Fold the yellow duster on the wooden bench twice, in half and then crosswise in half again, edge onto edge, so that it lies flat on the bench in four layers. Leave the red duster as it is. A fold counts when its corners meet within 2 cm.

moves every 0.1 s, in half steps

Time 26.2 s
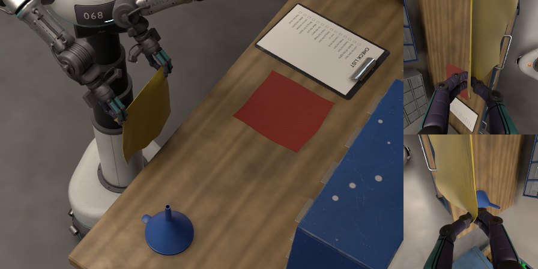C554 R453802480547582468568443454000t500500596i508504598m492505598e394740523 L477802515547582468432557547000t500502597i508493598m492493598e509750542

hold
hold
hold
hold
hold
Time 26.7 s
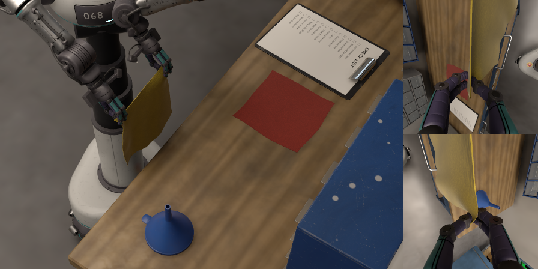C554 R453802480547582468568443454000t500500596i508504598m492505598e394740523 L477802515547582468432557547000t500502597i508493598m492493598e509750542

hold
hold
R508522493 L509522494
R521544485 L519544487
R544538470 L544540470
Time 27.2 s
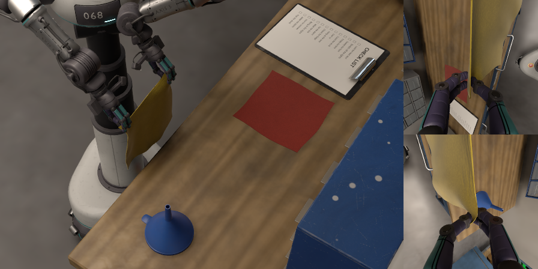C554 R456808477547582468568443454000t500500596i508504598m492505598e397743521 L480808512547582468432557547000t500502597i508493598m492493598e510753541

R565524456 L565524456498500499500
R573522452498500496500 L573520452496500495500
R569526454494500491500 L569526454495500494500e531528512
R558540458493500490500 L558540461494500491500e522536501
R550556465492500491500 L549558467493500490500
